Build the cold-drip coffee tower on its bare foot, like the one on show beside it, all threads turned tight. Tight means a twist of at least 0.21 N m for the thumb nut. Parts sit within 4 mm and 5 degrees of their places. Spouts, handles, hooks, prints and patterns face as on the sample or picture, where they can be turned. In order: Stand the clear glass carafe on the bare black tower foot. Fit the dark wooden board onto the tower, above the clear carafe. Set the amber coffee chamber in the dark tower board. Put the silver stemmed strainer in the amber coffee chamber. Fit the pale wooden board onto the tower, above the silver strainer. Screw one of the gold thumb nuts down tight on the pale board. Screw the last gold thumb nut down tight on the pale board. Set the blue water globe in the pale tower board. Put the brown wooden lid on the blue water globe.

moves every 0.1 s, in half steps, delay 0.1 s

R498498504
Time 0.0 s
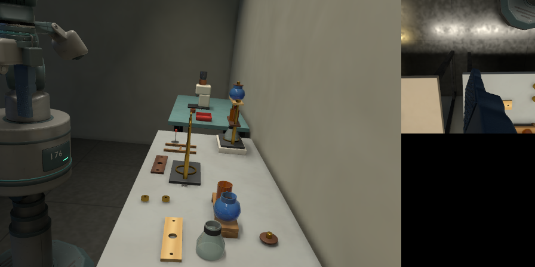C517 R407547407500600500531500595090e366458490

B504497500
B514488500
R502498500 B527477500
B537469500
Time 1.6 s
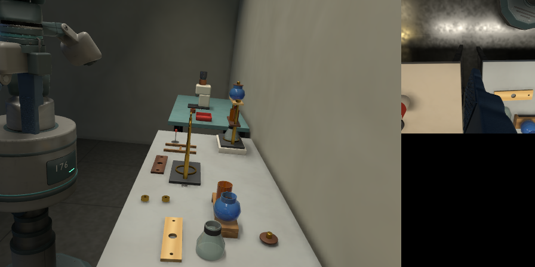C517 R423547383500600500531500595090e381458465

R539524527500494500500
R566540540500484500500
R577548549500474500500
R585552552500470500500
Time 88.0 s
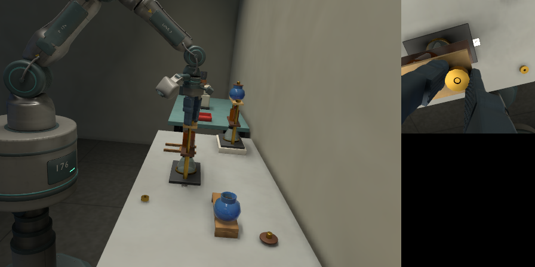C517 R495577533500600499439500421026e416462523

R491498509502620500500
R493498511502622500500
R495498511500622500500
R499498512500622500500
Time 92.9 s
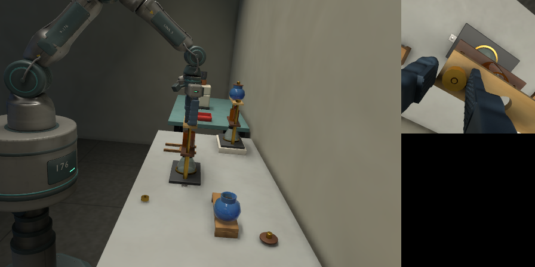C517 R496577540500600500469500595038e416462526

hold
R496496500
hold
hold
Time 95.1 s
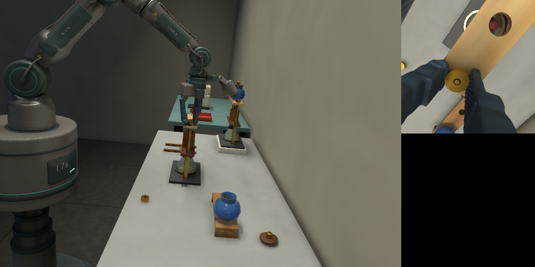C517 R501577537500600501597500524026e419464525

R495496487498590502500
R493496489498564502500
R493496491498548502500
R493496491498544500500
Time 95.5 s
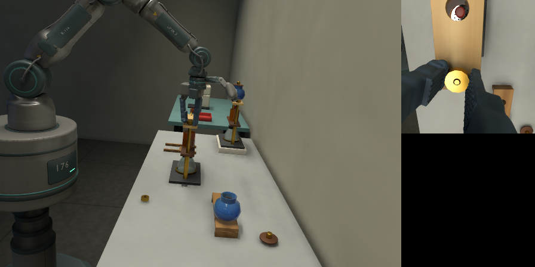C517 R501577535500600501595500467026e419464524

R493496493498530502500
hold
hold
hold
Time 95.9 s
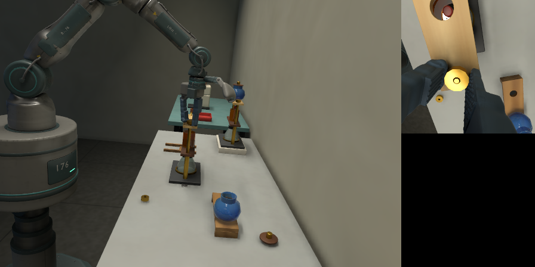C517 R500577534500600499588500452027e419464524

R494496499502500500512
hold
hold
R494498499500500502500
hold
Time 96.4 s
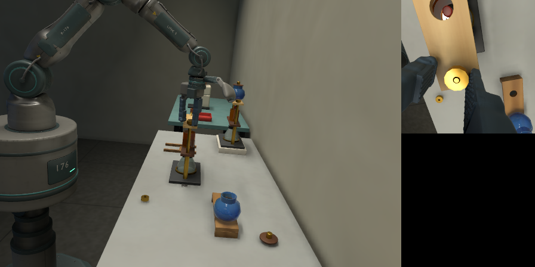C517 R500577534501600500588500452039e419464524

hold
R498482500500498500503
R500466496
R500446482500490500500
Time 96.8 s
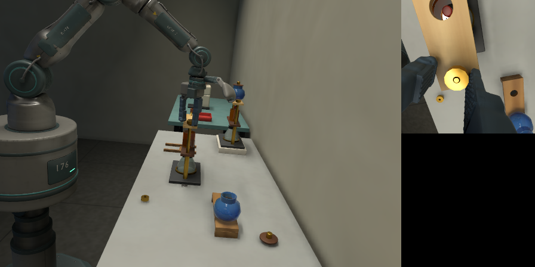C517 R500577534500600500588500452039e419464524

R496444465500480500500
R493466453500470500500
R492496449500464500500
R490518449500460500500
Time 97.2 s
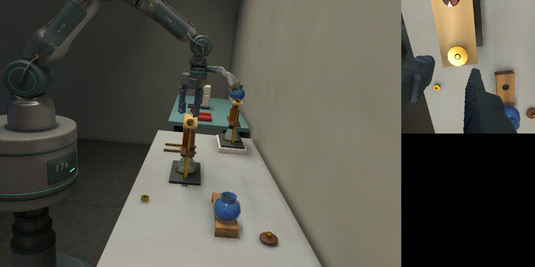C517 R500567528500600500593500463042e415461521

R485522450500460500500
R477522451500460500500
R469520454500460500500
R463518458500460500500
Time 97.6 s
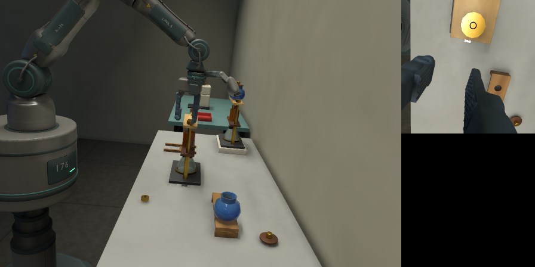C517 R498572518500600500599500490042e415461517

R458518461500460500500
R456516465500460500500
R453514467500460500500
R451514468500460500500
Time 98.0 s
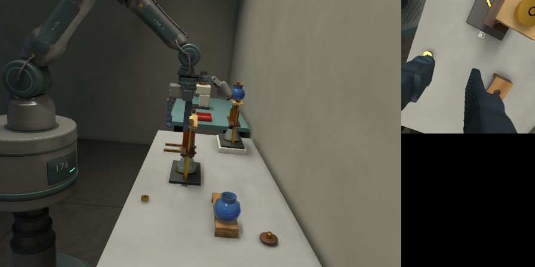C517 R490576511500600500598500518042e411458513

R451514470500460500500
R451514472500462500500
R449514472500462500500
R449516474500460500500
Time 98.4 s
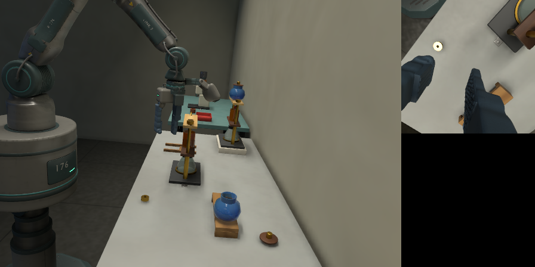C517 R481579505500600500589500545042e407455511

R451520474500460502500
R454524477500460502500
R456530477500460500500
R460536479500460500500
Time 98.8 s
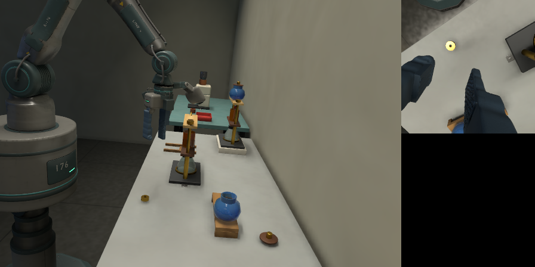C517 R471584500500600500573500568042e403454509

R464540482500460500500
R472546485500462500500
R475548489500462500500
R481552492500460500500
